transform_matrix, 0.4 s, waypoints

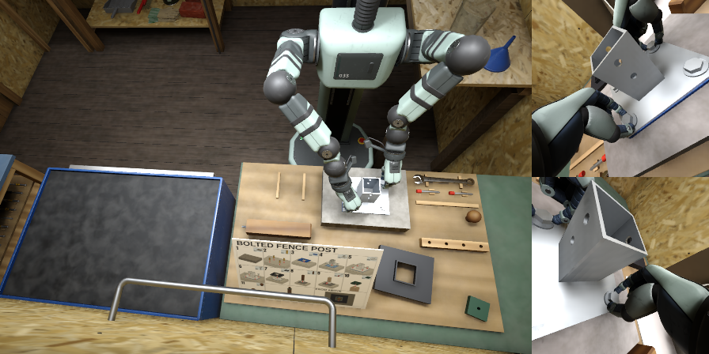R 552 5 93, 0 -1 -100, 76 65 -1, 8, tips 9 24 103, 13 53 105, 6 37 55, -8 34 50. L 457 126 93, -1 -1 -100, -99 -13 1, 7, tips 12 -25 104, 14 -54 105, 6 -37 55, -8 -35 50. Base. Camera 889 -161 1136, -38 -12 -92, -10 99 -9
right matrix: -0.647 0.763 -0.002 0.552 0.763 0.647 -0.013 0.005 -0.009 -0.010 -1.000 0.093; gripper: 0.008; thumb: 0.009 0.024 0.103; index: 0.013 0.053 0.105; middle: 0.006 0.037 0.055; ring: -0.008 0.034 0.050
left matrix: 0.125 -0.992 -0.008 0.457 -0.992 -0.125 -0.007 0.126 0.006 0.009 -1.000 0.093; gripper: 0.007; thumb: 0.012 -0.025 0.104; index: 0.014 -0.054 0.105; middle: 0.006 -0.037 0.055; ring: -0.008 -0.035 0.050
base: 0.000 0.000 0.000

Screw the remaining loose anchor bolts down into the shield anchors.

right matrix: -0.997 0.076 0.000 0.553 0.076 0.997 -0.003 0.006 0.000 -0.003 -1.000 0.094; gripper: 0.000; thumb: 0.014 0.038 0.100; index: 0.015 0.040 0.101; middle: 0.006 0.036 0.058; ring: -0.008 0.034 0.052
left matrix: 0.797 -0.604 -0.005 0.458 -0.604 -0.797 -0.003 0.126 -0.002 0.006 -1.000 0.094; gripper: 0.000; thumb: 0.013 -0.033 0.102; index: 0.014 -0.047 0.103; middle: 0.005 -0.037 0.061; ring: -0.008 -0.034 0.055
